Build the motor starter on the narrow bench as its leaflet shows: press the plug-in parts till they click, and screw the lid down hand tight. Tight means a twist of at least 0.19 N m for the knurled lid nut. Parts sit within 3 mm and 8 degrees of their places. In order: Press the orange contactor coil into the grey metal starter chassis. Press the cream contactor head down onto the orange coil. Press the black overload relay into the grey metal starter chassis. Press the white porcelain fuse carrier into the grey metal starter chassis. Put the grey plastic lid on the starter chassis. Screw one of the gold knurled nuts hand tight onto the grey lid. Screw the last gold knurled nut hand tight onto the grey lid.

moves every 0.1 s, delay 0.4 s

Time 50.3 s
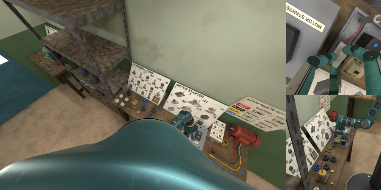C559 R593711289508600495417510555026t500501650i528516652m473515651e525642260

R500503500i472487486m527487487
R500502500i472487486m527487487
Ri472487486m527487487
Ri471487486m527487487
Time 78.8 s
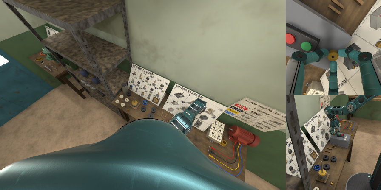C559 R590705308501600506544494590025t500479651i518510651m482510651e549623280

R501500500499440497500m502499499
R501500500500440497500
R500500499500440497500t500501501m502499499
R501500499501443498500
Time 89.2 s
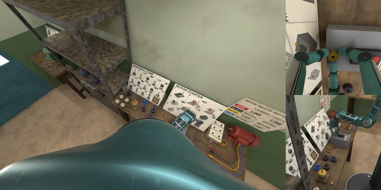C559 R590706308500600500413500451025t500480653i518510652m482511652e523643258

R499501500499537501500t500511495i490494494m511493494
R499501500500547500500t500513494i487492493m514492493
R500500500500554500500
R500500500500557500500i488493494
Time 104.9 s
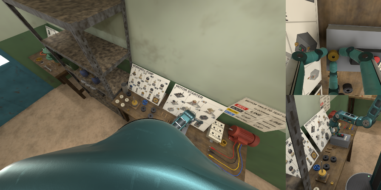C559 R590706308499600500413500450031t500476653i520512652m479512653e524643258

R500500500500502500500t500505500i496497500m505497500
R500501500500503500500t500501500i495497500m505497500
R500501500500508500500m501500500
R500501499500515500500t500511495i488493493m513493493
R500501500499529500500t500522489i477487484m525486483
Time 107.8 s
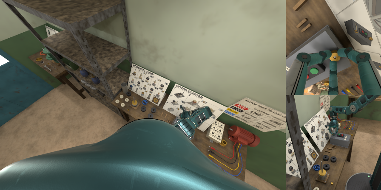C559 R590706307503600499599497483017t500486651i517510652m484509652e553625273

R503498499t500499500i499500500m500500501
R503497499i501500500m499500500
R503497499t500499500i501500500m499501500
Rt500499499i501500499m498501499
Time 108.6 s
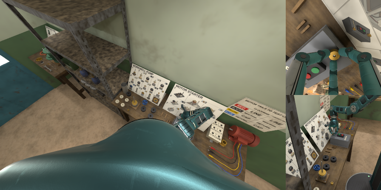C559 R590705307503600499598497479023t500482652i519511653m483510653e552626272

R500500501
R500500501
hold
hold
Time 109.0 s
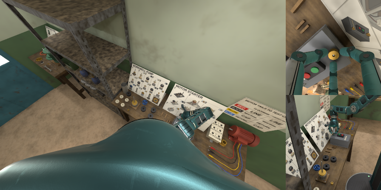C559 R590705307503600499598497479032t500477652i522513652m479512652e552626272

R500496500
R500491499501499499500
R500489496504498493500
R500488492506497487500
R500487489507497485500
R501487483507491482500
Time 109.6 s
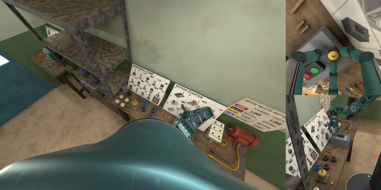C559 R590705308503600499598496479033t500476652i522512653m479512652e552626272

R503489474504477475500
R505492468498465473500
R506496467490459478500
R507499468484456485500
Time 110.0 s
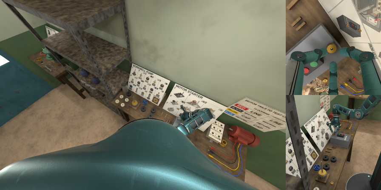C559 R591699305519598507597483482033t500475652i522512653m479512652e541635264

R507501469479455491500
R508502469476457498500
R510503467474458505500
R511505464474460513500
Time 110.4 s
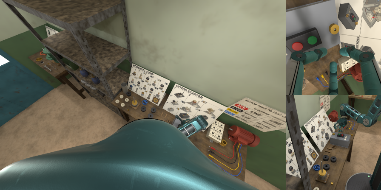C559 R593695295543588521587454517033t500475652i522512653m479512652e525643254

R513508460476464522500
R513512456480464522500
R513519454487458514500
R510529456494456506500
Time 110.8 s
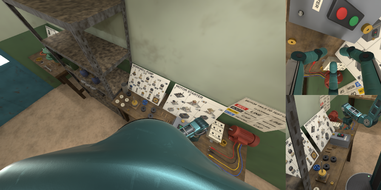C559 R597696279534592519545466583033t500475652i522512653m479512652e526643254

R506539464498462501500
R503540476499474499500
R502532489499487499500
R502520497500495499500
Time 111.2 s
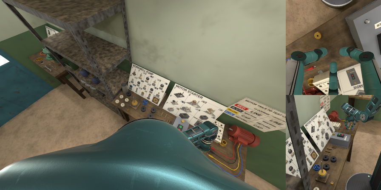C559 R601702260502600502494498600033t500475652i522512653m479512652e537639254

R501510500
R500503500
hold
hold
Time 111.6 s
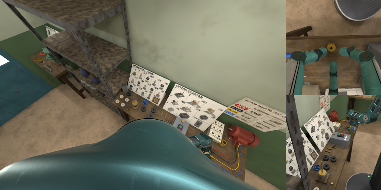C559 R604717250499600500456499590033t500475652i522512653m479512652e535641251

hold
R502506500499500500500
R503512499
R503514499
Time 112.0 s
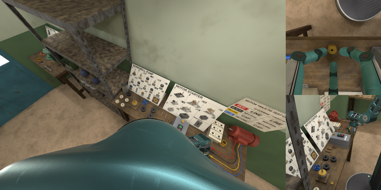C559 R604719249500600501454499589033t500475652i522512653m479512652e534641250

R500514499
R500510499
R500507500
R500504500
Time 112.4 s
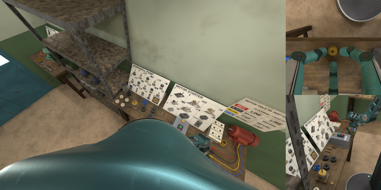C559 R604722249500600500454500589033t500475652i522512653m479512652e536640250

R500502500
hold
hold
Rt500504500i496498500m504498500
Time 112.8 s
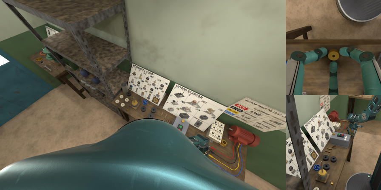C559 R604727249500600500455500589033t500475652i522512653m479512652e539639251

hold
Rt500504500i496497500m504498500
Rt500504500i496497500m504498500
Rt500504500i496498500m504498500
Rt500499500i499500500m504498500
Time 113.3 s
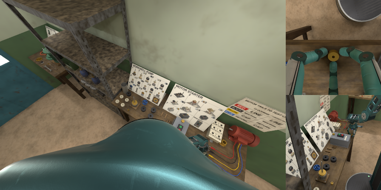C559 R604727249500600500454500589029t500477652i520512653m480511652e540639251

Rt500502499i496498498m503498498
Rt500507497i491495496m508495496
Rt500512495i486492493m512493493
Ri486492493m513493493
R500498500
R500494500
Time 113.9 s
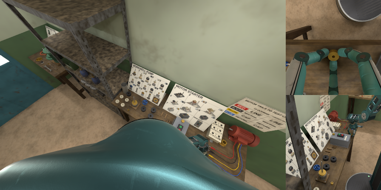C559 R605727249500600500454500589022t500480652i517510653m484509652e540639251

R499484503500499500500
R498471507500496500500
R495461517500488500500
R490458532500477500500
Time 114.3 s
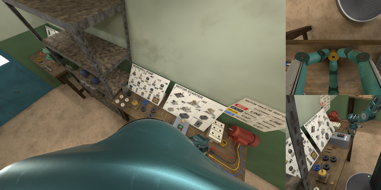C559 R604726249500600500455500589020t500482652i516509652m485509652e539639251

R486462546500468501500
R484469555500461501500
R483478560500458501500
R482485562500456500500
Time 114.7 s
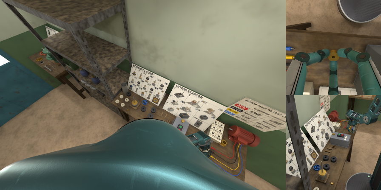C559 R603713254500600500444500583020t500482652i516509652m485509652e532641251

R482489563501455500500
R481492563501455501500
R482495562501457501500
R483497560501460500500
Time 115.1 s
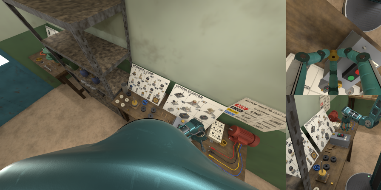C559 R596701278500600499408500539020t500482652i516509652m485509652e523644252

R487498550501467500500
R491499534501478501500
R495500518501488501500
R498500507501495500500
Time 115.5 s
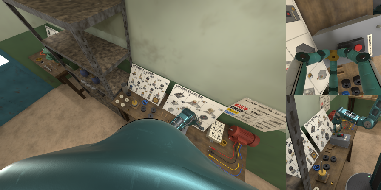C559 R588698304500600499403500475020t500482652i516509652m485509652e521644256

hold
R500499500501500500500
hold
hold
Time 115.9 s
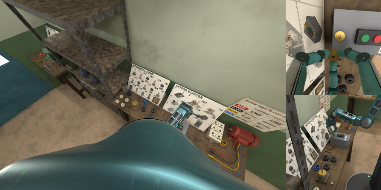C559 R584698316500600499414499449020t500482652i516509652m485509652e522642261

B496500500
B486500500
B472500500
B458500501
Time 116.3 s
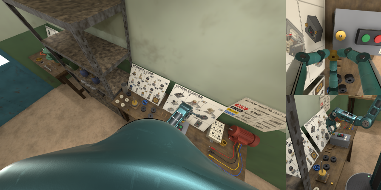C559 R584697317500600500414500449020t500482652i516509652m485509652e523642261

B448500501
B442500501
B441500501
B445500501
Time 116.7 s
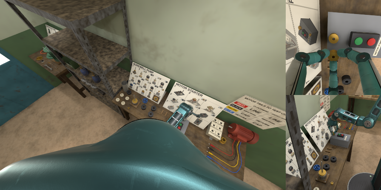C560 R584698315500600499414499449020t500482652i516509652m485509652e522642261

B453500501
B465500501
Ri487491493m512493494 B479500501
Ri487491493
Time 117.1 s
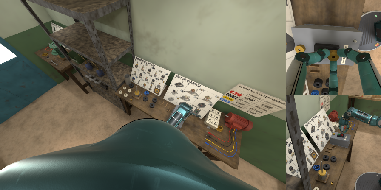C559 R584697317500600500414500449020t500482652i516509652m485509652e523643262

R500502504i487491493
Ri487491493
Ri487491493
Ri487491493
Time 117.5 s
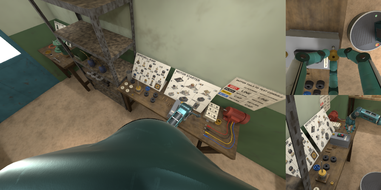C559 R584697317500600500414500449020t500482652i516509652m485509652e523643263

Ri487491493
Ri488491493
Ri488491493
Ri488491493
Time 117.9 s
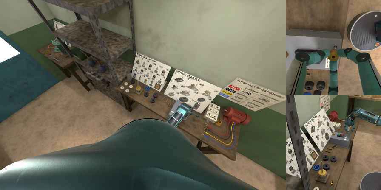C559 R584698316500600499414500449020t500482652i516509652m485509652e522642259

Ri488491493
R500501499500498500500i488491493
R501504497500494500500i488491493
R501509497500493500500i488491493
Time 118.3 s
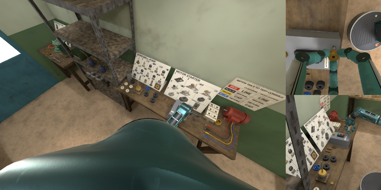C559 R584698317500600500414500449020t500482652i516509652m485509652e522643261

R500512499501495500500i488491493
R500513500i488491493
R500510500500500500500i488491493
R500507500i488491493
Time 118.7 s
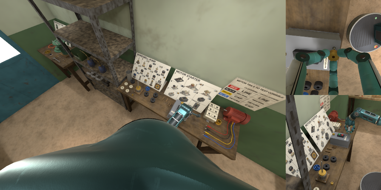C559 R584699316500600499417500444020t500482652i516509652m485509652e523643261

R500505500i488491493
R499505500i488491493
R500505500i488491493m511492494
R501502501500504500500i488491493m511492494
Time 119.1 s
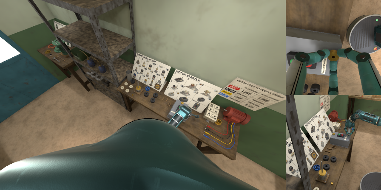C559 R584704316500600500419500442020t500482652i516509652m485509652e522643260

R500501501500512500500i488491493m512492494
R500501501500524500500i488491493m512492494
R500501501500538500500i488491493m511492494
R500501501500548500500i487490493m511493494
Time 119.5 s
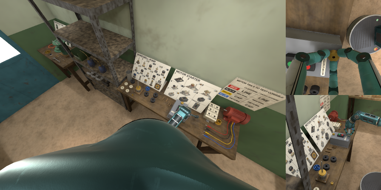C559 R584705316500600500418500442020t500482652i516509652m485509652e523643260

R500501501500554500500i488491493m511493494
R500501501499558500500i488490493m511493494
R500501501499559500500i488491493m511493494
R501501501500559501500i488491493m511493494
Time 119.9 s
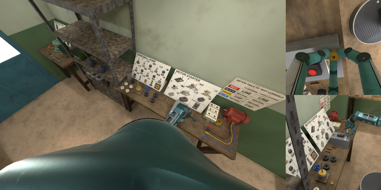C559 R584706316500600500402500481019t500482652i516509652m485509652e523642263

R501501501501560501500i488491493m511493494
R500500500501560501500i488490493m511493494
R500500500502559501500i488490493
R500500501502559501500i488490493m511493494
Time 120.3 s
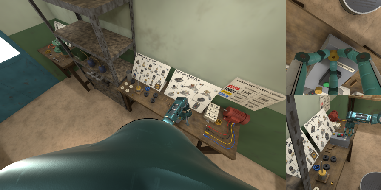C559 R584706316500600501415499552019t500482652i516509652m485509652e529637274

R500500501502559501500i488490493m511493494
R500500501502559500500i488490493m511493494
R500500501502560500500i488490493m511493494
R500500501501559501500i488490494m511493494
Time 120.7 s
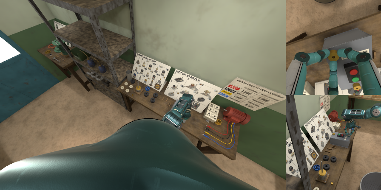C559 R584706316501600504497496600019t500482652i516509652m485509652e540627284

R500500501501559501500i488490494m511493494
R500500501500559502500i488490493m511493494
R501500501501559502500i488490493m511493494
R501501501501559502500i488490493m512493494
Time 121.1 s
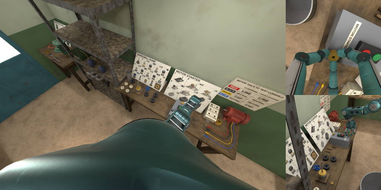C559 R584706316505600504575494566020t500482652i516509652m485509652e549621285

R501501501502559502500i489490493
R501501501502559502500i489490493
R501501501502558501500i489490494m512492494
R500501501502558500500i489490494m512492494
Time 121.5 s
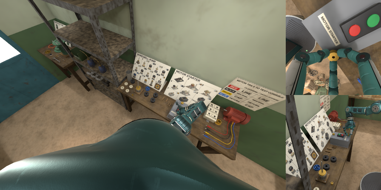C559 R584706316504600499599496485020t500482652i516509652m485509652e550625278

R500501501502559499500t500510495i489491494m512492494
R500501501501558499500i489490493
R500501501500555499500i488490493
R500501501500552499500i488490493
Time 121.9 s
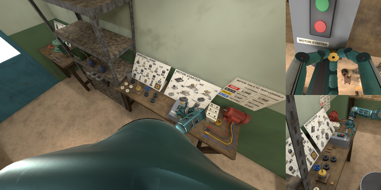C559 R584706316500600498552499414020t500482652i516509652m485509652e541635267

R500501501500543498500i488490494m512492494
R500501501500532498500i488490494m512492494
R501501501500518499500i488490494m512492494
R501501501500507499500i488490493m511493494
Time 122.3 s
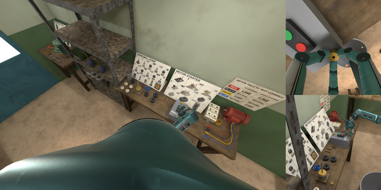C559 R584706316499600499470499404019t500482652i516509652m485509652e528641260

Ri488490493m512493494
Ri488490493
Rt500509496i489491494m511493494
R501500500500497500500t500504499i495496498m505497498
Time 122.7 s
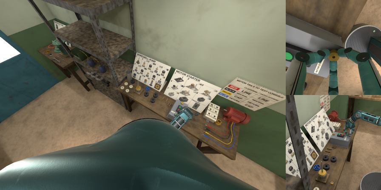C559 R584706316500600500435500424020t500482651i516510652m485509652e524643259

R501500500500492500500t500499500i500500501m499500500
R501500500499479500500i501501500
R501500500499464500500t500498500i501501500m499501500
R501500500500454500500t500498500i501501499m498501500
R501500500500447500500t500497500i503501500m498501500
